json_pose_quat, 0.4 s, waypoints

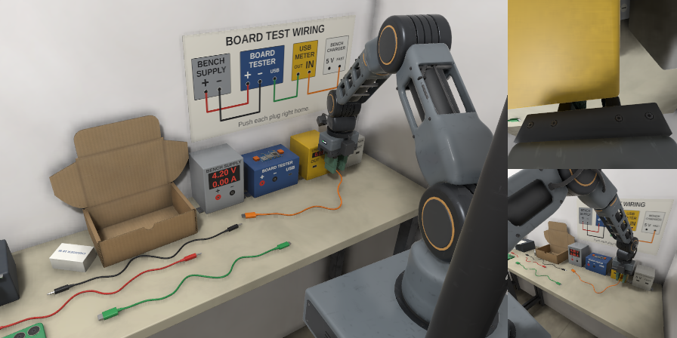R 562 -142 51, 3 0 -100, 8 -100 0, 21. Base. Camera -222 485 623, 77 -37 -51, -43 -90 0
{"arm": {"position": [0.562, -0.142, 0.051], "rotation": [0.001, 0.999, 0.041, 0.013], "gripper": 0.021}, "base": [0.000, 0.000, 0.000]}

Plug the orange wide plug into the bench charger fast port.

{"arm": {"position": [0.552, -0.115, 0.076], "rotation": [0.000, 0.995, 0.100, 0.013]}}
